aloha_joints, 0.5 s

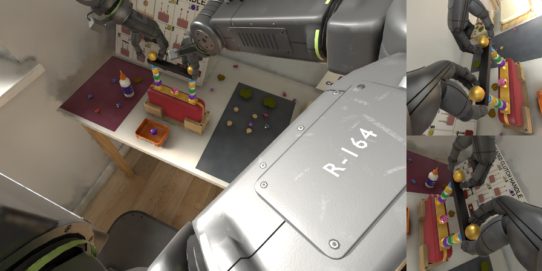R joints 112 29 -124 105 82 -32 36, 527 -32 255, -1 -2 -100, 69 72 -2, 32, tips 12 17 104, 20 62 106, 5 62 105, -8 35 49, -18 34 45. L joints 109 40 -121 104 98 -33 4, 529 92 254, -1 2 -100, -57 82 2, 33, tips 12 -17 105, 20 -62 105, 5 -63 105, -8 -34 50, -18 -34 45. Torso joints 787. Base. Camera 149 -220 644, 47 17 -87, 41 -91 4
[1.903, 0.704, -2.118, 1.809, 1.707, -0.571, 0.061, 0.41, 0.012, -0.017, 0.105, 0.020, -0.062, 0.105, 0.005, -0.063, 0.105, -0.008, -0.034, 0.050, -0.018, -0.034, 0.045, 1.953, 0.510, -2.165, 1.824, 1.423, -0.557, 0.626, 0.39, 0.012, 0.017, 0.104, 0.020, 0.062, 0.106, 0.005, 0.062, 0.105, -0.008, 0.035, 0.049, -0.018, 0.034, 0.045, 0.787, 0.000, 0.000, 0.000]

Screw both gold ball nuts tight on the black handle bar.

[1.936, 0.525, -2.113, 1.972, 1.031, -1.142, 1.738, 0.41, 0.013, -0.017, 0.105, 0.019, -0.062, 0.105, 0.005, -0.062, 0.105, -0.008, -0.034, 0.054, -0.017, -0.032, 0.048, 1.594, 0.458, -1.716, 1.326, 2.208, -1.145, -1.186, 0.40, 0.012, 0.017, 0.104, 0.020, 0.062, 0.106, 0.006, 0.061, 0.105, -0.008, 0.034, 0.055, -0.018, 0.033, 0.049, 0.787, 0.000, 0.000, 0.000]
